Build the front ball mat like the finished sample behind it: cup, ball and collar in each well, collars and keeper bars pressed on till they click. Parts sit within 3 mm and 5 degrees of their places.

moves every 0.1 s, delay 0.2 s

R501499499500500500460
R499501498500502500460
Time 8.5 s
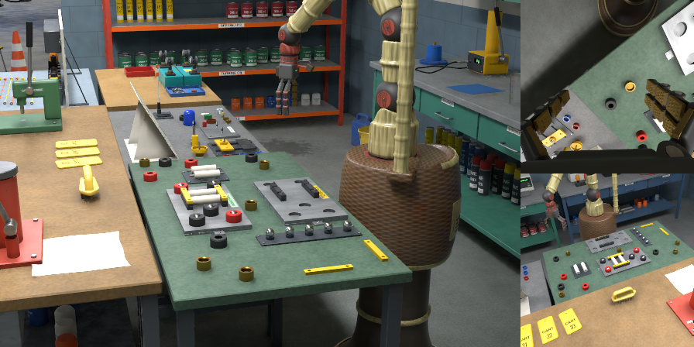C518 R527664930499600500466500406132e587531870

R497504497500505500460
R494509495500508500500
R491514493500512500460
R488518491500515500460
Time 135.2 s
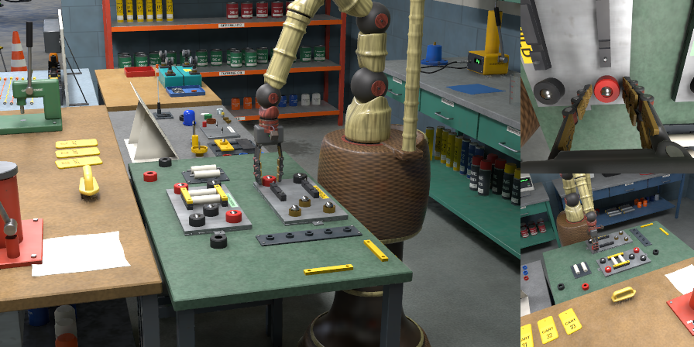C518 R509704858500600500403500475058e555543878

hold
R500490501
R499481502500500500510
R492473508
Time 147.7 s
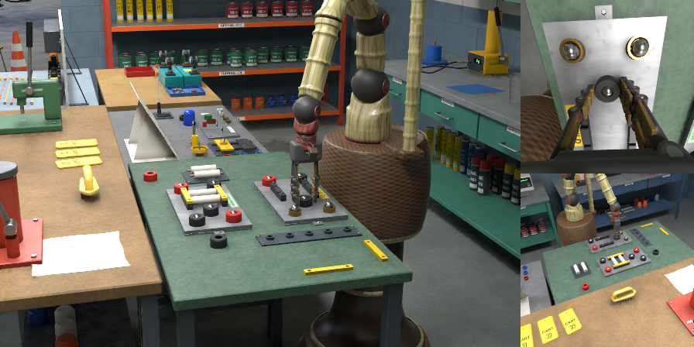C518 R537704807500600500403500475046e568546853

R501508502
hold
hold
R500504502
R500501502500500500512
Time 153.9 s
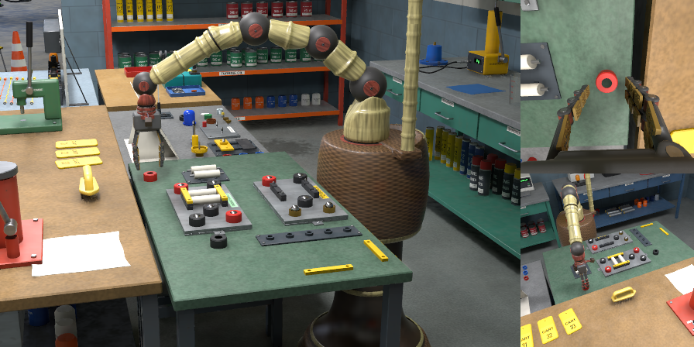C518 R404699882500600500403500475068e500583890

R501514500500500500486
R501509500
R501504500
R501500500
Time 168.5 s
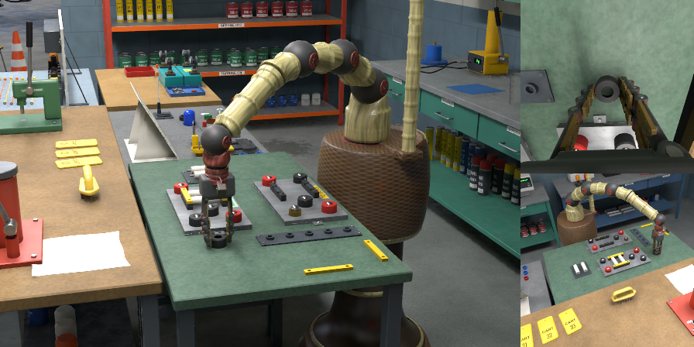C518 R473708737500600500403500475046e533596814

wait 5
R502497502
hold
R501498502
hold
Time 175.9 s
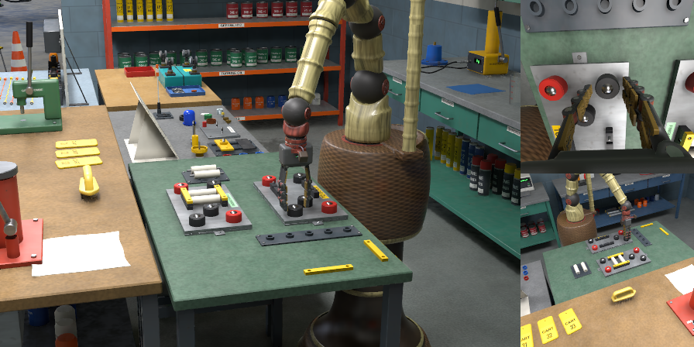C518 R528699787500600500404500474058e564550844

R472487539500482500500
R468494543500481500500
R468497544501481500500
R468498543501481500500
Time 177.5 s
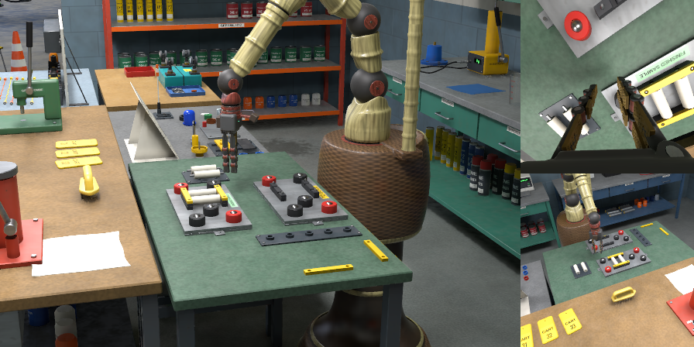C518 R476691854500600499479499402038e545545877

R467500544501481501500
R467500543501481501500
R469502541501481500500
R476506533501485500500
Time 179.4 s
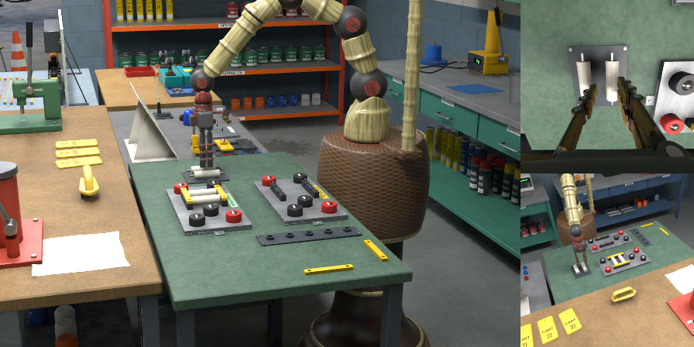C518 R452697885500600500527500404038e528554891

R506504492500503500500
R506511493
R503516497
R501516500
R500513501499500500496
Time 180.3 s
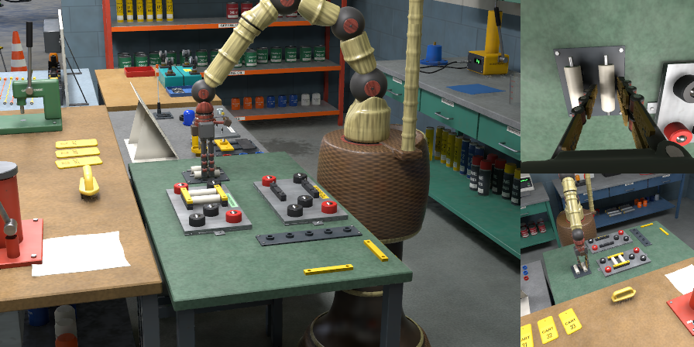C518 R454706882501600500525500403038e524559889

hold
R501498500500500501485
hold
hold
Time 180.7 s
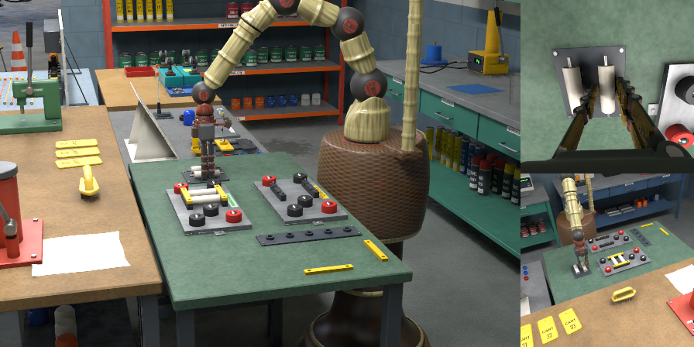C518 R454707882500600500525500403034e524559889

hold
hold
R501498501500500500492
hold
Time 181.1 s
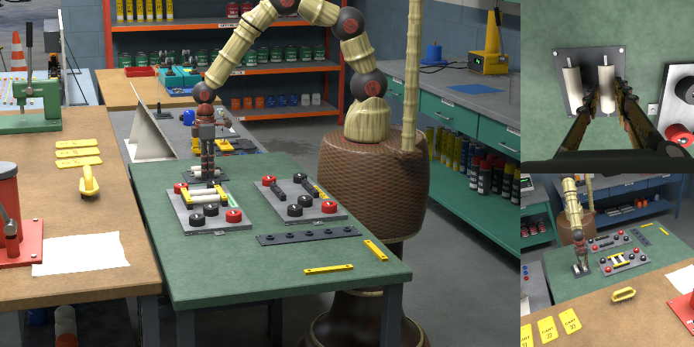C518 R454707882500600500525500403027e524559889

hold
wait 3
R501490500
R502481500
R506471497
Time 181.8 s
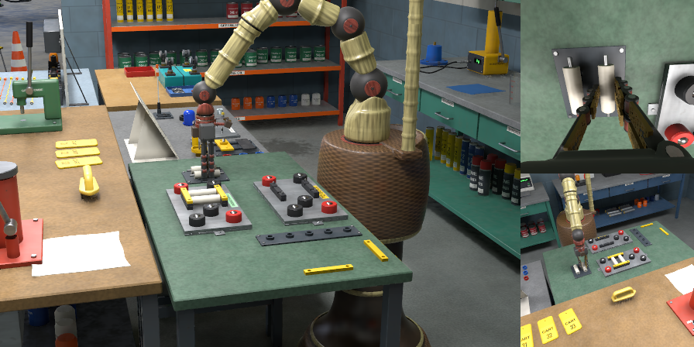C518 R454707882500600500525500403027e524559889

R512466494
R525470486
R537480479
R544490476
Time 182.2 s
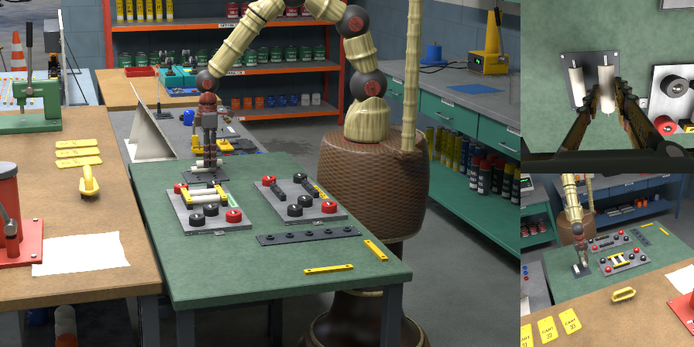C518 R457695881499600500525500403027e531552889

R545494475500500499500
R546498475
R545499476
R546499476
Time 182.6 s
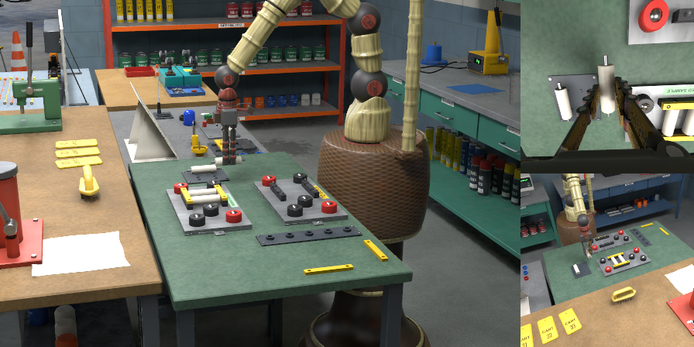C518 R473691872499600500525500403027e544545885

R546498476
R546498476
R545499476
R545499476
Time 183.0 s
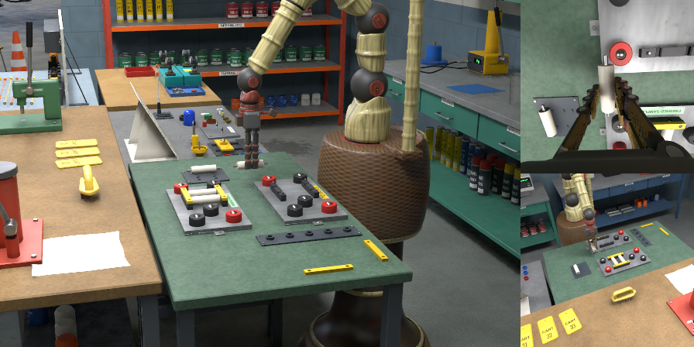C518 R495691860499600500525501403027e555540882

R545499476
R545500476
R543502477
R534507483
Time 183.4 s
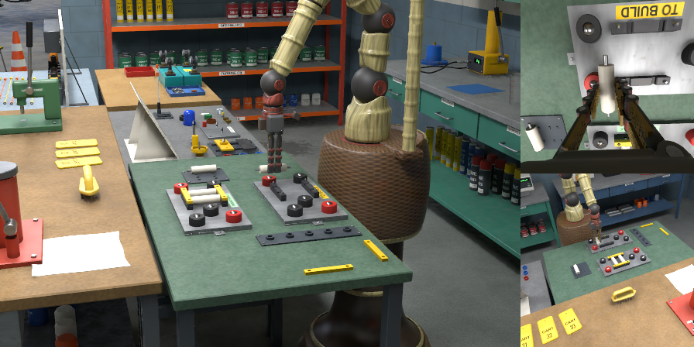C518 R512691850499600501525501403027e566537879

R523512489
R510512495
R502509499
R500504501
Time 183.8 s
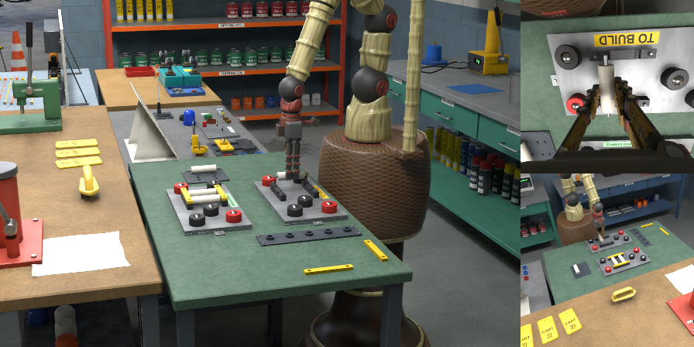C518 R527696842500600500525500403027e571537876

R501501502
R502499501
hold
hold
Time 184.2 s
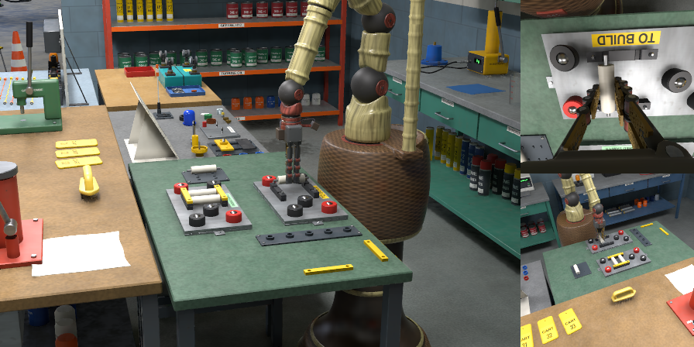C518 R527698842500600500525500403027e569538875

hold
hold
R500498502
R500498503
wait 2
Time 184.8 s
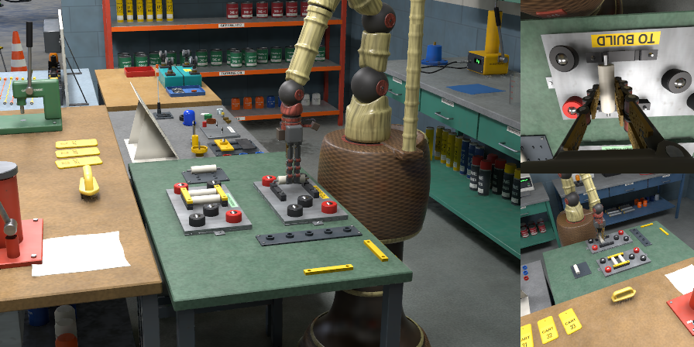C518 R527698842500600500525500403027e569538874

hold
R501499501
R501501501500499500500
R501503501
R500503501
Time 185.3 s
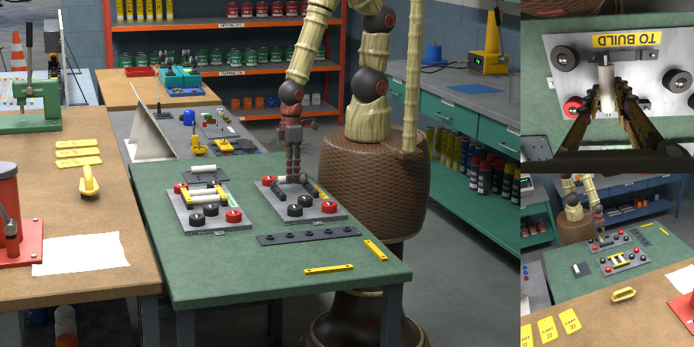C518 R527698842500600500525500403027e569538875

R500503501
R501502501
R501503501
R501503501
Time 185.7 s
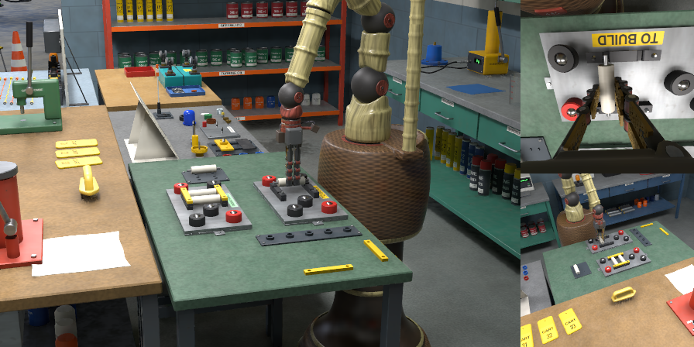C518 R527700842500600500526500403027e567539873

R500503501
R500503501
R501503502
R501503502
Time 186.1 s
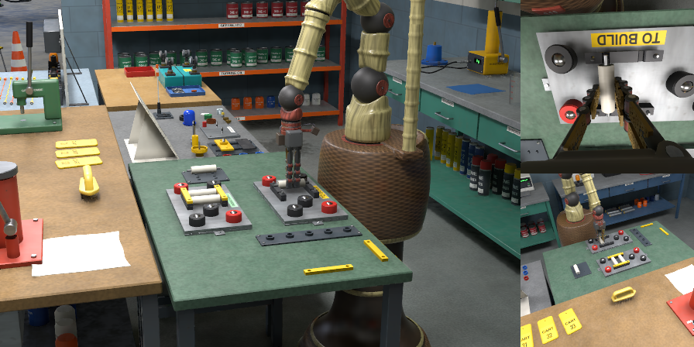C518 R527702842500600500526500403027e566540872

hold
R500500501
hold
hold
R501498501
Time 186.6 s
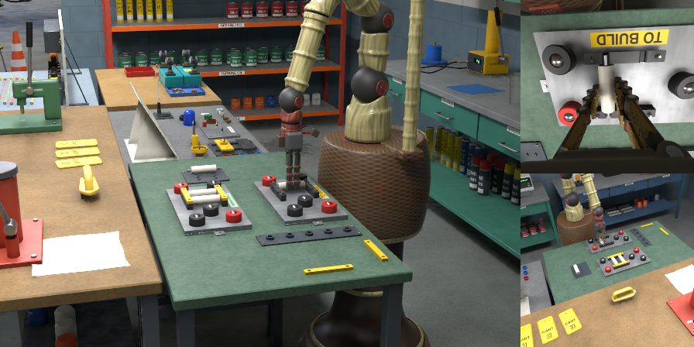C518 R527704842500600500525500403027e565541872

hold
hold
hold
R500499501500500500511
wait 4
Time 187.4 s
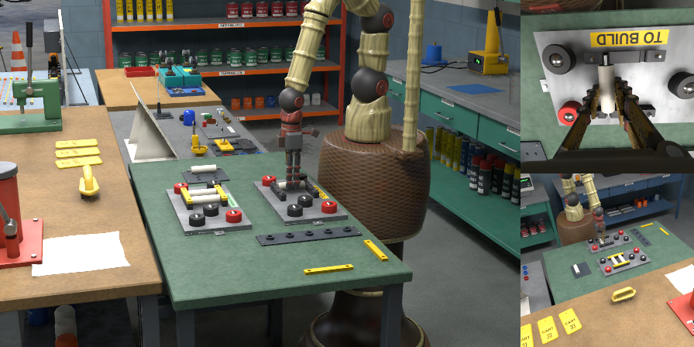C518 R527704842500600500526500403027e565541871

hold
hold
hold
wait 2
R501490502
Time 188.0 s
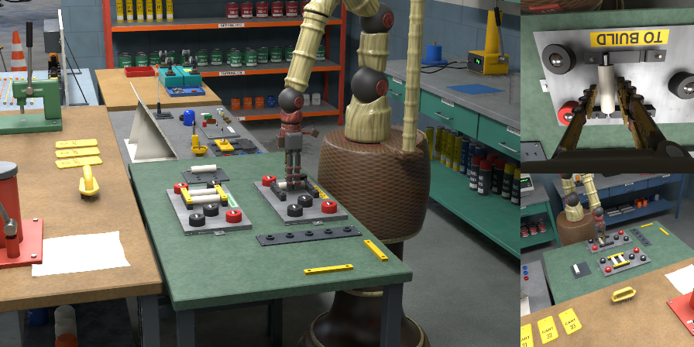C518 R527704842500600500526500403038e565542871

R500481503
R492473507
R483471514
R469477523
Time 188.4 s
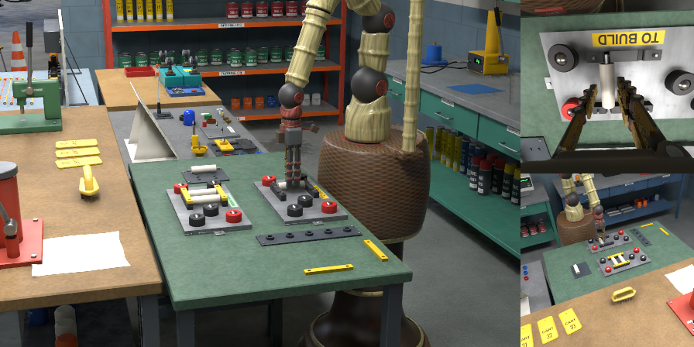C518 R526699843500600500526500403038e567539874

R460487530
R455495533
R454497533
R454498534
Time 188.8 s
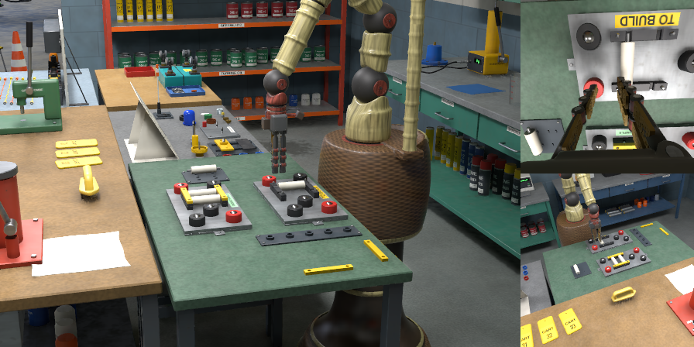C518 R515691851500600499526499403038e567537880

R455499534
R455499534
R455499534
R454499534
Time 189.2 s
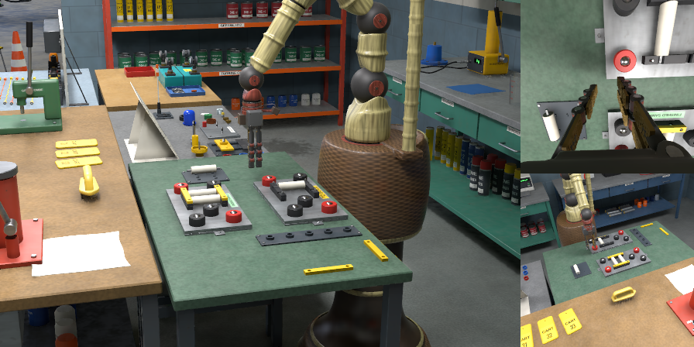C518 R495691865501600499526499403038e557539884

R454500534
R454499534
R454499534
R455500534
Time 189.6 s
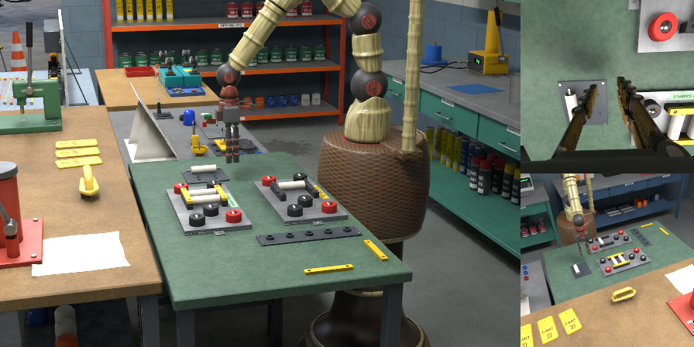C518 R473691880501600499526499403038e545544889

R457502532
R465506526
R476510518
R488511508
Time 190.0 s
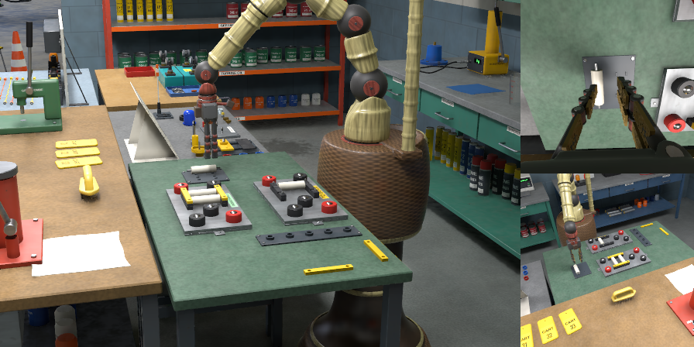C518 R454692894501600500526499403038e533550895

R498509502
R502504499
hold
hold
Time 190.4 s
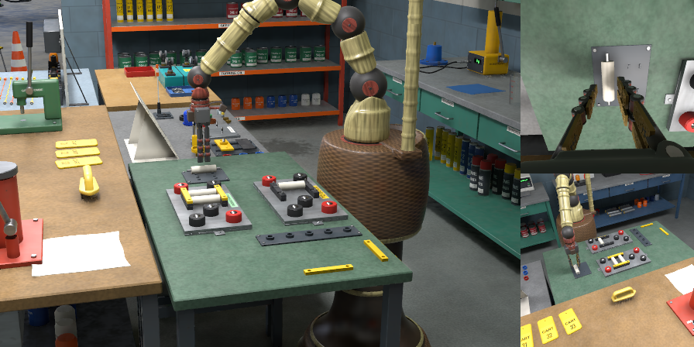C518 R449697897501600500526500403038e527555897

hold
hold
hold
R501498499
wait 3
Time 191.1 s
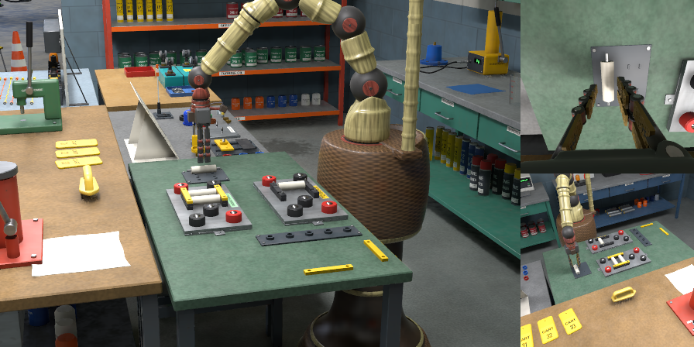C518 R449697897500600500526500403038e527555897

R502504499
R503511500
R503519500
R501521500500501500496
R502517500
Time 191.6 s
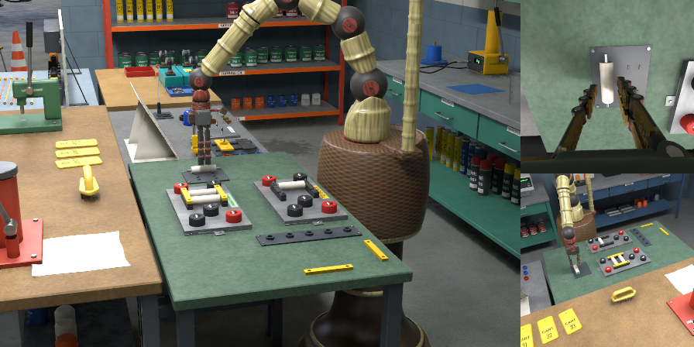C518 R450698897500600500526500403038e526556896

R501509500
R502503500
hold
hold
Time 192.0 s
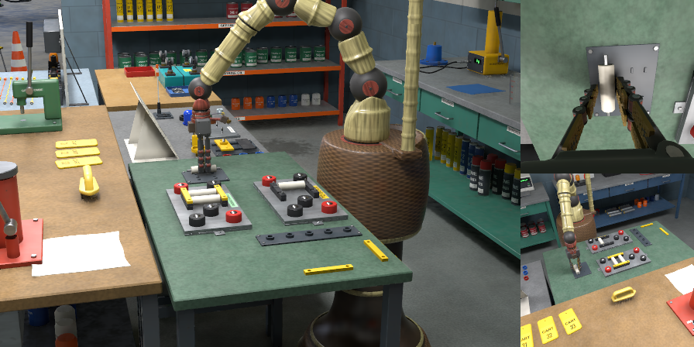C518 R450706897500600500525500403034e522560897

R501498500500500501485
hold
hold
hold
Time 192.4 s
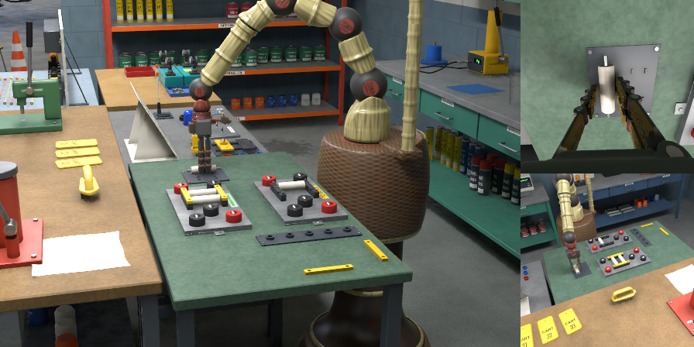C518 R450707897500600500525500403031e522560897

hold
hold
hold
hold
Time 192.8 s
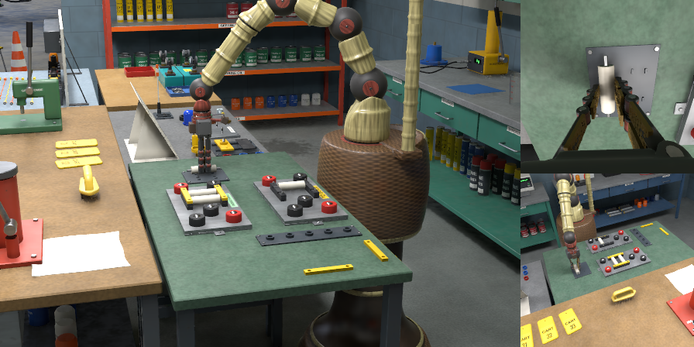C518 R450707897500600500525500403027e522560897

R501489500
R502479499
R507468494
R515464488
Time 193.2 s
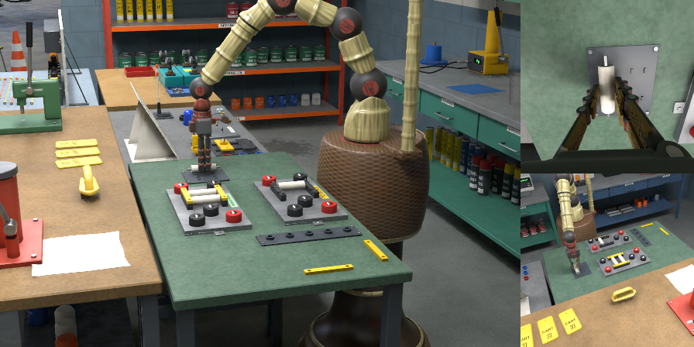C518 R450705897499600500525500403027e523560897

R527470477
R538481468
R543492463
R544496462
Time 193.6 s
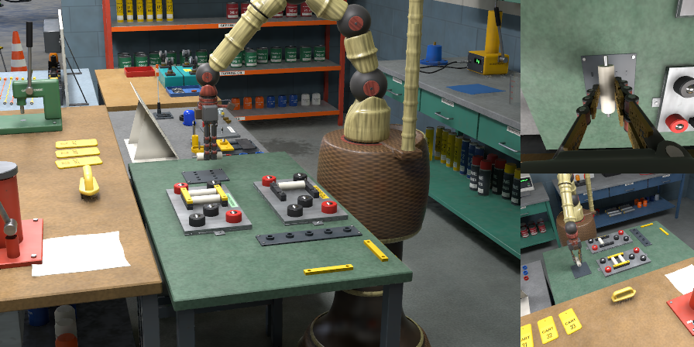C518 R458692890499600500525501403027e533550894

R544498462
R544498463
R545499463
R545499463
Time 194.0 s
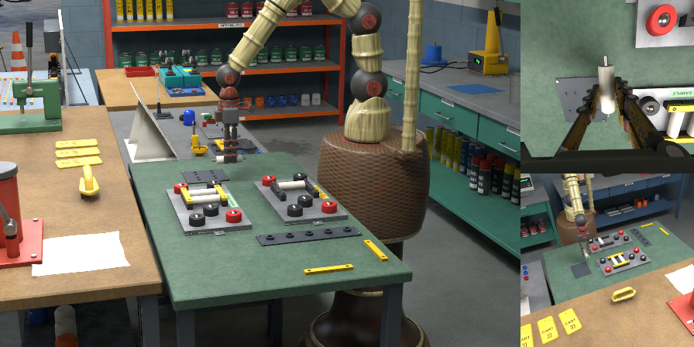C518 R477691874499600501525501403027e545544887

R544499463
R543498463
R544499463
R544499464
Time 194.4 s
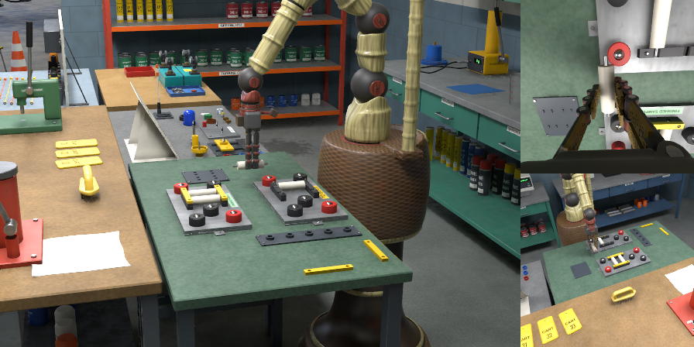C518 R493691860499600501525501403027e556540881

R544499464
R544499463
R544500463
R542502465
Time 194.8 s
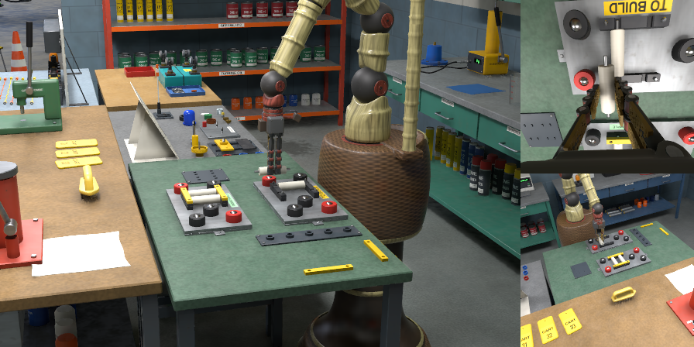C518 R514691842499600501525501403027e566537876

R533507473
R522512482
R511512491
R503509497
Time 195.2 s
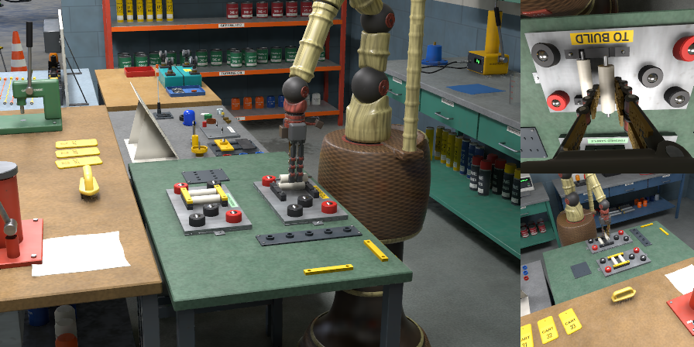C518 R530694829499600501525501403027e572537871

R500504500
R500502502
hold
R501499501
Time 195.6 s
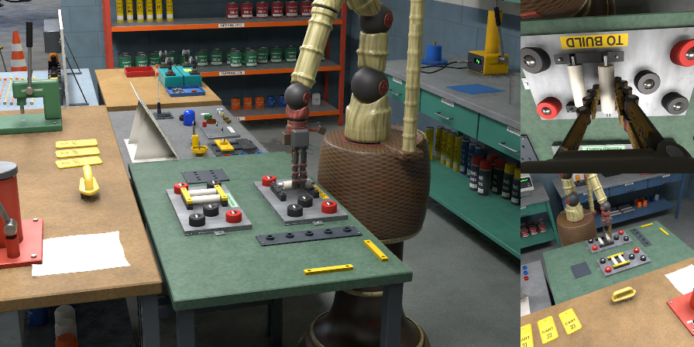C518 R531698827500600500525500403027e570539868

hold
hold
hold
hold
R500498502
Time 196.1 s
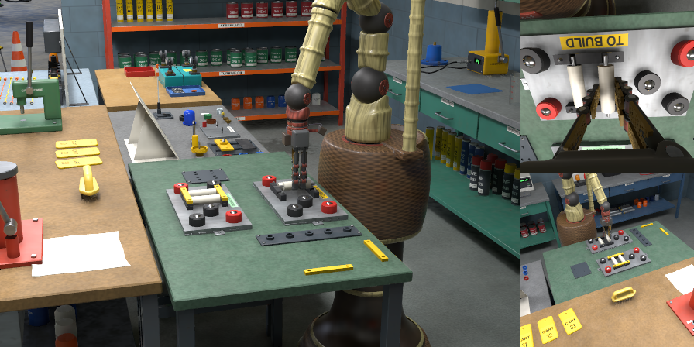C518 R531698827500600500525500403027e570540867

R500498503
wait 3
R501499501
R501501501
R501502501500499500500
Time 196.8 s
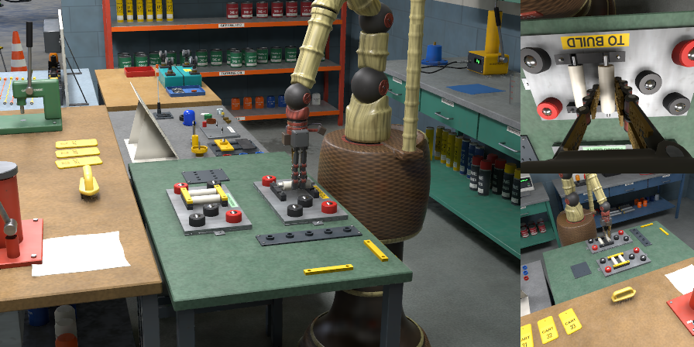C518 R531698828500600500525500403027e570540868

R501503501
R501503501
R501503502
R501503502
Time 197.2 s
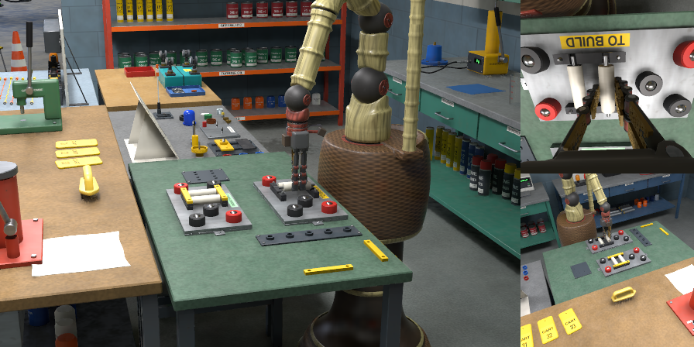C518 R531699828500600500526500403027e569540867

R501503501
R500502501
R500502501
R500503501
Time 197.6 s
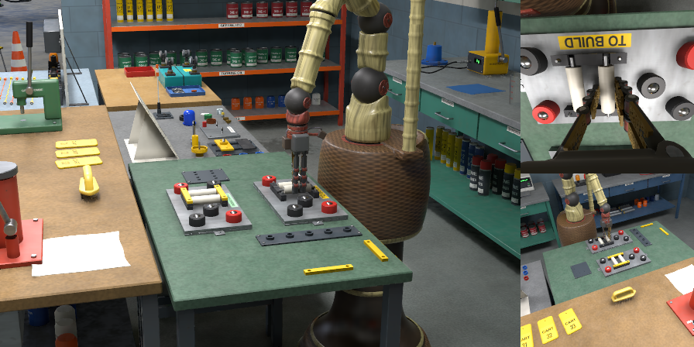C518 R531702828500600500526500403027e567541866

R501503501
R501502501
hold
hold
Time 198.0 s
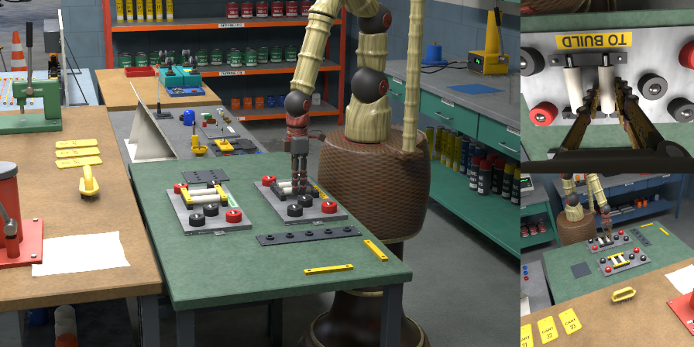C518 R531704828500600500526500403027e566543864

R500499501500500500511
hold
hold
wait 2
R501499502
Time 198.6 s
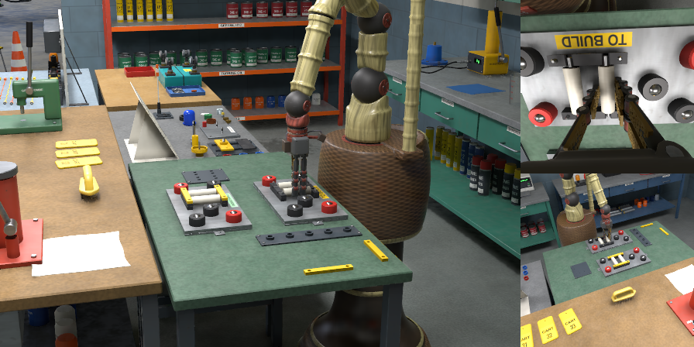C518 R531704828500600500526500403027e566543864

hold
hold
hold
hold
